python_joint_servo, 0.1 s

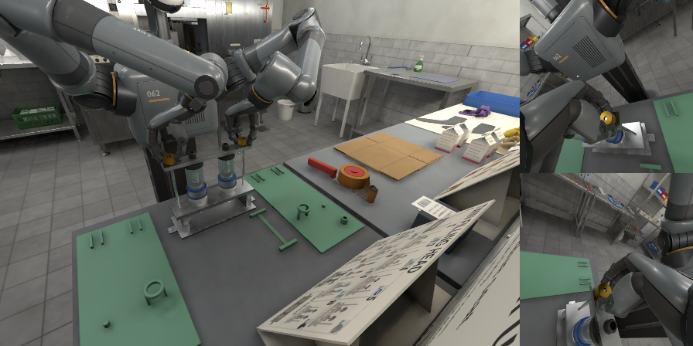R joints 130 52 -114 109 -47 104 12, 353 -101 240, 4 -6 -100, -62 -79 2, 22, tips 16 27 123, 25 68 124, 6 63 124, -13 41 61. L joints 124 72 -121 112 -26 83 63, 355 107 238, 0 0 -100, 91 41 0, 21, tips 18 -27 123, 25 -65 125, 6 -64 124, -13 -40 61. Torso joints 586. Base. Camera 891 -210 527, -68 49 -55, 56 83 4
right.servo_j([2.268, 0.899, -1.982, 1.909, -0.821, 1.811, 0.216])
right.gripper.move(0.022)
right.move_thumb(0.016, 0.027, 0.123)
right.move_index(0.025, 0.068, 0.124)
right.move_middle(0.006, 0.063, 0.124)
right.move_ring(-0.013, 0.041, 0.061)
left.servo_j([2.159, 1.264, -2.105, 1.963, -0.462, 1.445, 1.099])
left.gripper.move(0.021)
left.move_thumb(0.018, -0.027, 0.123)
left.move_index(0.025, -0.065, 0.125)
left.move_middle(0.006, -0.064, 0.124)
left.move_ring(-0.013, -0.040, 0.061)
torso.move(0.586)
base.move(0.000, 0.000, 0.000)

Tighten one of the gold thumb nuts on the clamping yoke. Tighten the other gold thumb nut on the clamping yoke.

right.servo_j([2.238, 0.961, -2.056, 1.867, -0.634, 1.743, 0.531])
right.gripper.move(0.007)
right.move_thumb(0.019, 0.046, 0.118)
right.move_index(0.024, 0.060, 0.122)
right.move_middle(0.006, 0.054, 0.121)
right.move_ring(-0.013, 0.041, 0.059)
left.servo_j([2.144, 1.120, -2.031, 1.895, -0.554, 1.634, 0.801])
left.gripper.move(0.006)
left.move_thumb(0.019, -0.047, 0.117)
left.move_index(0.024, -0.052, 0.121)
left.move_middle(0.006, -0.054, 0.120)
left.move_ring(-0.013, -0.040, 0.059)
